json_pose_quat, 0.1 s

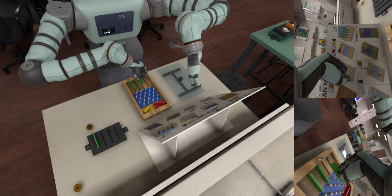R 392 44 81, 30 8 -95, -17 98 3, 0, tips 13 32 104, 18 44 105, 4 44 105. L 601 196 224, 22 41 -88, -88 48 0, 14, tips 12 -26 105, 18 -52 105, 4 -52 105. Base. Camera 868 -126 653, -51 23 -83, 35 93 4
{"right": {"position": [0.392, 0.044, 0.081], "rotation": [0.155, -0.084, 0.984, 0.029], "gripper": 0.000, "thumb": [0.013, 0.032, 0.104], "index": [0.018, 0.044, 0.105], "middle": [0.004, 0.044, 0.105]}, "left": {"position": [0.601, 0.196, 0.224], "rotation": [0.208, -0.493, 0.836, 0.125], "gripper": 0.014, "thumb": [0.012, -0.026, 0.105], "index": [0.018, -0.052, 0.105], "middle": [0.004, -0.052, 0.105]}, "base": [0.000, 0.000, 0.000]}

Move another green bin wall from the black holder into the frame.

{"right": {"position": [0.382, 0.054, 0.066], "rotation": [0.154, -0.084, 0.984, 0.032], "thumb": [0.014, 0.040, 0.101], "index": [0.017, 0.039, 0.103], "middle": [0.004, 0.041, 0.104]}, "left": {"position": [0.601, 0.195, 0.224], "gripper": 0.013}}
